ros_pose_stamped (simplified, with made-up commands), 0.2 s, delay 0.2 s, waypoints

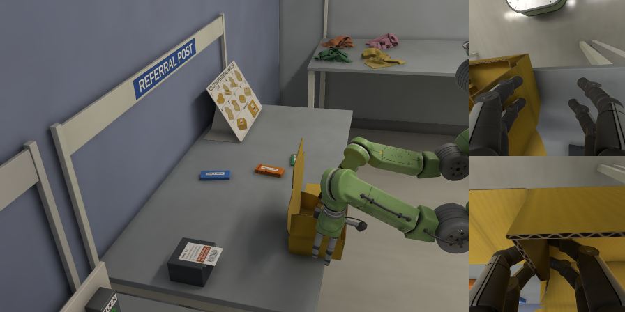R 509 -103 832, 42 1 -91, -3 100 0, 0, tips 17 -7 146, 18 6 146, -18 6 145, -18 -6 145. L 468 192 915, 11 -23 -97, 16 96 -21, 79, tips 19 52 152, 18 -43 152, -18 -40 153, -18 43 153. Base. Camera 394 1183 1763, 28 -83 -49, -96 -29 -6
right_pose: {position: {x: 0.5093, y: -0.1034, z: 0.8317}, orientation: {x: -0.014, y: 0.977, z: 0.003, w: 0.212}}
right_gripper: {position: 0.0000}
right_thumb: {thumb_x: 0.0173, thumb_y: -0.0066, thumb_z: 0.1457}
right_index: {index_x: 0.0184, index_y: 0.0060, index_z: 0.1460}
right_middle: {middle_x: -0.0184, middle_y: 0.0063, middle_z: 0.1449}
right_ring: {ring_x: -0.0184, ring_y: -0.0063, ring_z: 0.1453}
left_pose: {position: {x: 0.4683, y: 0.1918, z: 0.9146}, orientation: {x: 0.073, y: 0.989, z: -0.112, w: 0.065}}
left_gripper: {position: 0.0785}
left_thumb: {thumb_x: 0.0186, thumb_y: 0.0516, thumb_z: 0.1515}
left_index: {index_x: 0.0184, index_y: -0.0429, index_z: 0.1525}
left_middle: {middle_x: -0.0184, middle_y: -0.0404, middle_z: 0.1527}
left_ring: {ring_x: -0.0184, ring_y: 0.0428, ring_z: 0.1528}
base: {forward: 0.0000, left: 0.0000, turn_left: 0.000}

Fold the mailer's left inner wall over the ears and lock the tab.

right_pose: {position: {x: 0.5064, y: -0.1042, z: 0.8226}, orientation: {x: -0.014, y: 0.978, z: 0.004, w: 0.209}}
right_thumb: {thumb_x: 0.0192, thumb_y: 0.0150, thumb_z: 0.1334}
right_index: {index_x: 0.0184, index_y: -0.0261, index_z: 0.1251}
right_middle: {middle_x: -0.0184, middle_y: -0.0237, middle_z: 0.1269}
right_ring: {ring_x: -0.0184, ring_y: 0.0247, ring_z: 0.1262}
left_pose: {position: {x: 0.4775, y: 0.1459, z: 0.8884}, orientation: {x: 0.011, y: 0.991, z: -0.133, w: 0.021}}
left_gripper: {position: 0.0803}
left_thumb: {thumb_x: 0.0186, thumb_y: 0.0447, thumb_z: 0.1467}
left_index: {index_x: 0.0184, index_y: -0.0441, index_z: 0.1460}
left_middle: {middle_x: -0.0184, middle_y: -0.0483, middle_z: 0.1446}
left_ring: {ring_x: -0.0184, ring_y: 0.0442, ring_z: 0.1463}
base: {forward: 0.0002, left: 0.0000, turn_left: 0.000}
